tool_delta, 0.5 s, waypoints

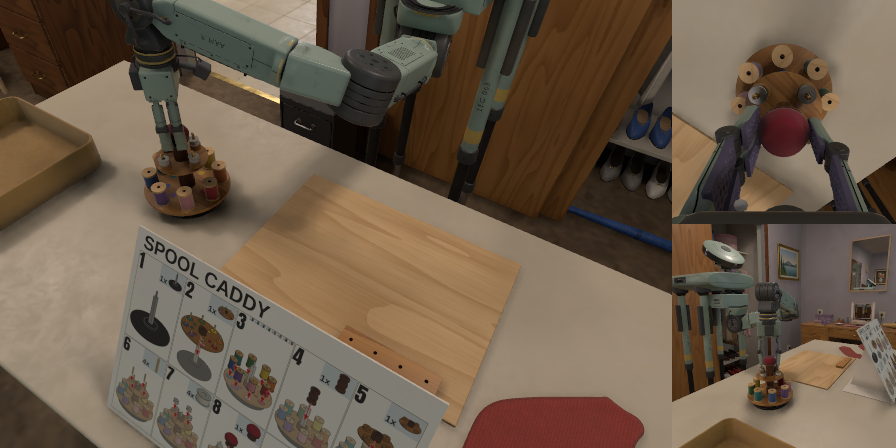R -280 545 725, 0 100 0, -17 0 98, 48. Base. Camera 709, 4 73 68, 100 -5 0

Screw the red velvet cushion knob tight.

R500500500500500521511 B500500500
